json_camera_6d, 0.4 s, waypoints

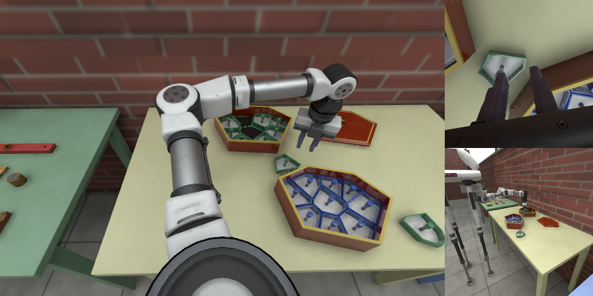R 263 -8 632, 0 65 76, 92 29 -25, 28. Base. Head 0 50. Camera 585, 0 -65 -76
{"arm": {"position": [0.263, -0.008, 0.632], "rotation": [0.380, -0.702, 0.602, 0.925, 0.290, -0.246], "gripper": 0.028}, "base": [0.000, 0.000, 0.000], "head": [0.001, 0.869]}

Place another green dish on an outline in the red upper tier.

{"arm": {"position": [0.382, 0.063, 0.572], "rotation": [0.456, -0.676, 0.578, 0.890, 0.351, -0.292], "gripper": 0.028}, "base": [0.000, 0.000, 0.000], "head": [0.000, 0.869]}
